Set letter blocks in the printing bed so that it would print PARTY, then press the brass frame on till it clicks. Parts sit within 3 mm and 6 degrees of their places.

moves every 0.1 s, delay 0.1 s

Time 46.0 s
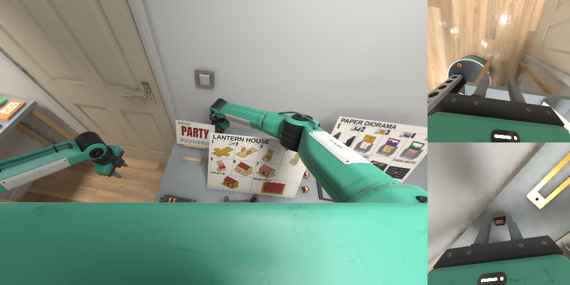C558 R508694395503598517568510428038e565602323 L400668319500600500520500598042e342579254 E500558

hold
R501499499500500500474
hold
hold
hold
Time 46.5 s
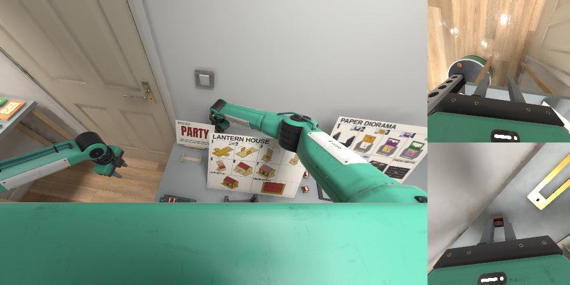C558 R508694396503598517568510428021e564602323 L400668319500600500520500598042e342579254 E500558

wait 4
R502499498
hold
hold
hold
R501487497
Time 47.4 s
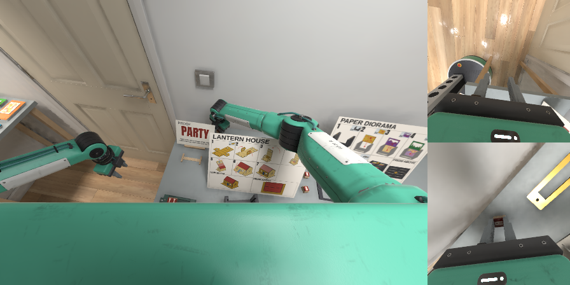C558 R508694395503598517568511428021e564602323 L400668319500600500520500598042e342579254 E500558

R501473495
R501458492
R500449488
R499443486e524480506
R498442484
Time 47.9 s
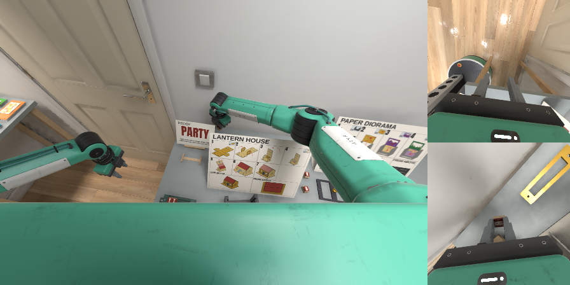C558 R508679392503598518568511428021e575596325 L400668319500600500520500598042e342579254 E500558

R494443480499502500500
R488447475499504500500
R479457467499509499500
R471469461498515499500
R464483456498519499500
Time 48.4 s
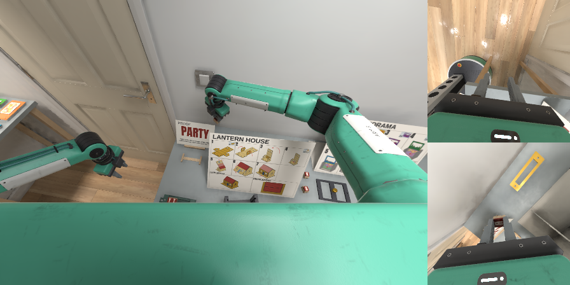C558 R502651381504598517563511423021e582586328 L400668319500600500520500598042e341579254 E500558

R461495455497522499500
R462504453497523499500
R464507451497522499500
R468508448498522499500
R472508446498522499500e471524489
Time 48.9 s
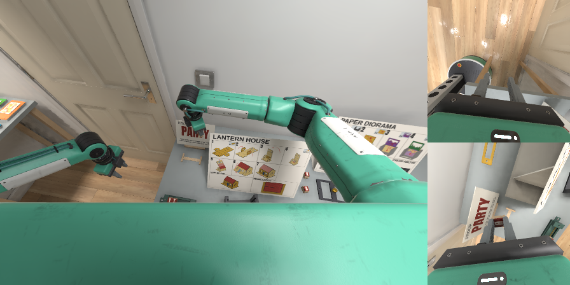C558 R482649357511599509529505404021e567591329 L400668319500600500520500598042e342579254 E500558

R475507444497522500500e475527486
R478507443497522501500e479518490
R482507442498519500500e482510493
R485507441498515500500e483505496
R487509441498509500500e484504496
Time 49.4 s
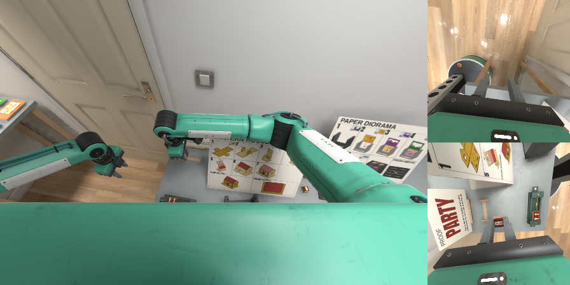C558 R469654328514599500490501400021e554601323 L400668319500600500520500598042e342579254 E500558

R489513442499504500500e483510492
R489522445
R490531451
R493539463
R496544476
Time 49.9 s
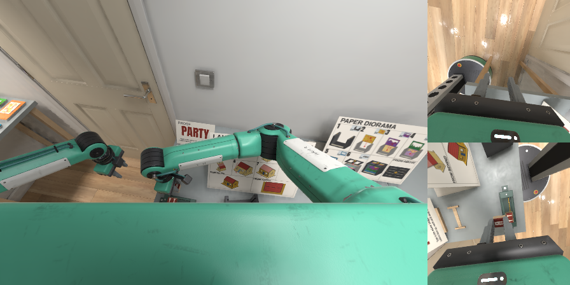C558 R462664299514599498482500402021e545608318 L400668319500600500520500598042e342579254 E500558

R498539488
R500529496500500501500
R501515499
hold
hold
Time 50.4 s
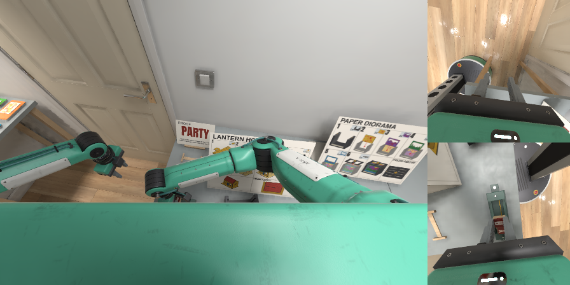C558 R461682292514599497482500402021e543615312 L400668319500600500520500598042e342579254 E500558

hold
R501500499501500500500
R501502499502500499500
R500504499504500499500
R500505499504500499500
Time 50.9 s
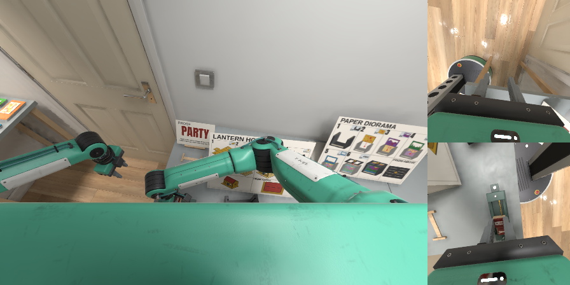C558 R461682292515599499482502402021e543615312 L400668319500600500520500598042e342579254 E500558

R500505499504500498500
R500504499504500498500
R500504499504500499500
R500504499
R500504500
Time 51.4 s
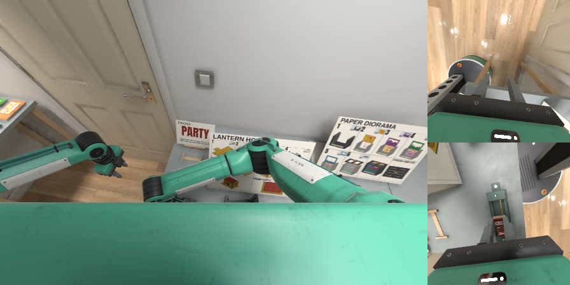C558 R460685292517598506482510402021e540616311 L400668319500600500520500598042e342579254 E500558

R500504500
R500504499
R499504499
R500504499
R500505499
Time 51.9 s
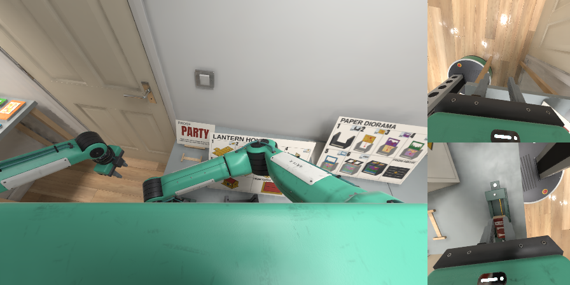C558 R460688292517598506482510402021e539616310 L400668319500600500520500598042e342579254 E500558

R501505499
R501505499
R501505499
R501505499
R501505499
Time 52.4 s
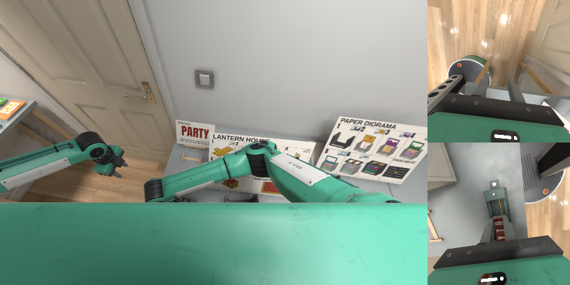C558 R460691293517598506482510402021e539617309 L400668319500600500520500598042e342579254 E500558

R501504499
R501499499
hold
hold
hold
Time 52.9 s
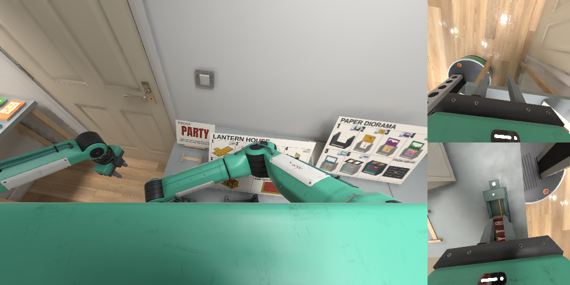C558 R460692293517598506482510402021e539617309 L400668319500600500520500598042e342579254 E500558

hold
hold
R501499499500500500515
hold
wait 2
R501498499500500500506
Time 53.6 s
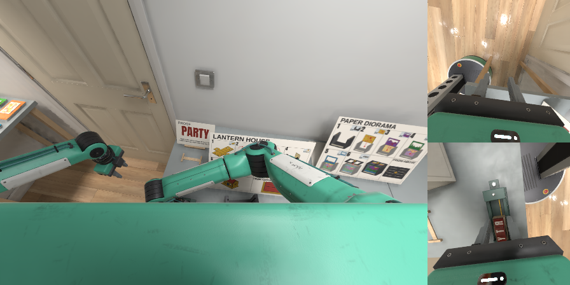C558 R460692293517598506482510402036e539617309 L400668319500600500520500598042e342579254 E500558

R505490499
R511481500
R527476502
R543475505500499501500
R553474506500498501500
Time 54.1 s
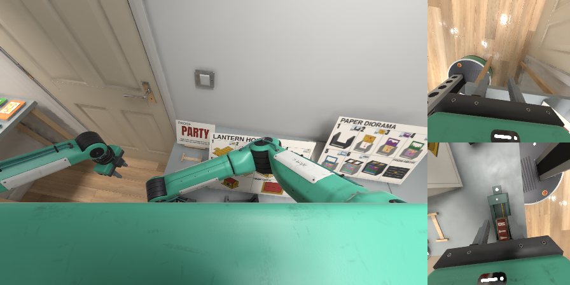C558 R465685293517598506482510402042e545615312 L400668319500600500520500598042e342579254 E500558

R557473505499497501500
R557474504499497501500
R557476505499497502500
R558479505499496502500
R560480505498496502500
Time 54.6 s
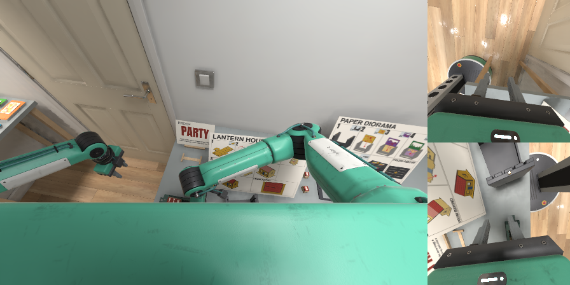C558 R493672296513599506487508401042e574606320 L400668319500600500520500598042e342579254 E500558

R560483505498496502500
R560485505499496502500
R560487505499496501500
R561488505498497501500
R561490505498497502500
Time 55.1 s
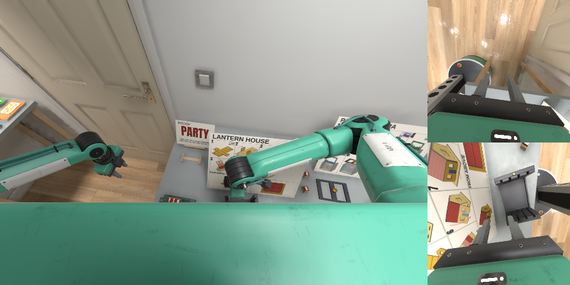C558 R525663299509599505494506400042e609593315 L400668319500600500520500598042e341579254 E500558

R561492505499496502500
R561493505499496502500
R561492506499496502500
R561493505498496502500
R561493506498497502500
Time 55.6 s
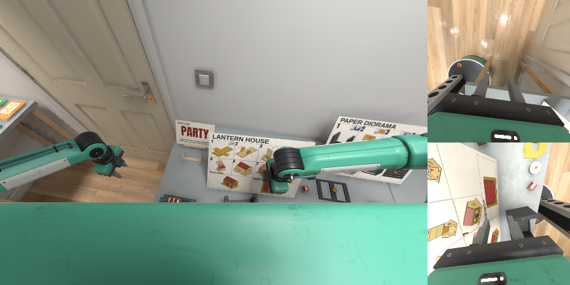C558 R557658302504600503501503400042e642575291 L399668319500600500520500598042e341579254 E500558

R560494506499497502500e531469442
R560494505499497501500
R560498505499497501500
R560504505499498501500
R553519505
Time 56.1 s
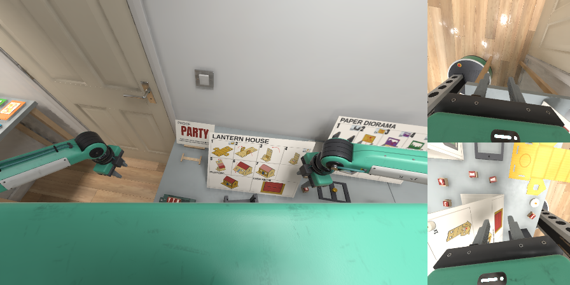C558 R589656306500600500507500400042e658560259 L399668319500600500520500598042e341579254 E500558

R544535504500499500500
R530547502
R517551501
R507543500e494514524
R503531499e495510519
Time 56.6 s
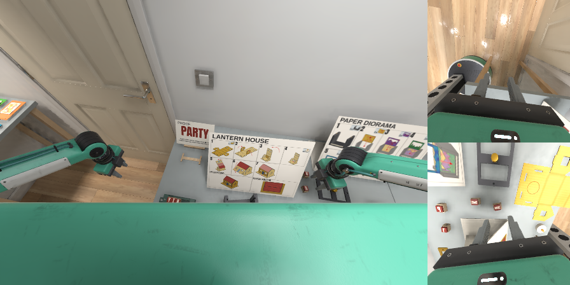C558 R610675308500600500508500400042e659561255 L399668319500600500520500598042e341579255 E500558

R500516499e496506513
Re498504505
hold
R500499499
hold
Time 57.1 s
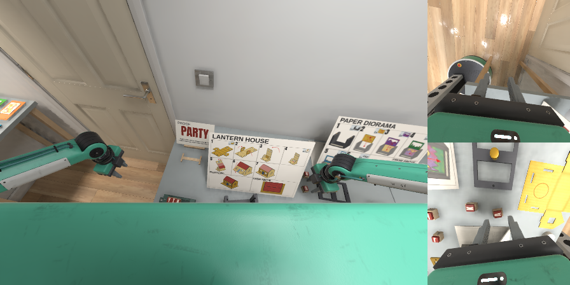C558 R610684308500600500508500400042e658564260 L399668319500600500520500598042e341579254 E500558

hold
hold
R499499500
hold
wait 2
R501513500500500500496
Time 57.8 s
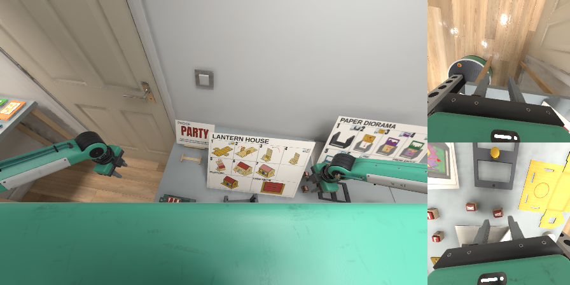C558 R610684308500600500508500400042e657565260 L399668319500600500520500598042e341579254 E500558

R501525501
R501527500
R501521500
R500512499
hold
